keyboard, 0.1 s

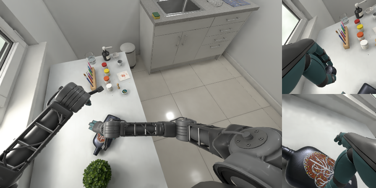R -235 731 164, 0 100 1, -92 0 38, 96, tips 15 -36 106, 21 130 107, 4 130 109, -13 131 105. L -264 503 265, 0 100 0, 66 0 -75, 21, tips 15 -29 124, 20 -65 125, 4 -66 125, -12 -60 122. Base. Camera 815, 0 85 52, 100 0 0

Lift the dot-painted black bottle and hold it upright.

R> d1 f12 w1 L> x15
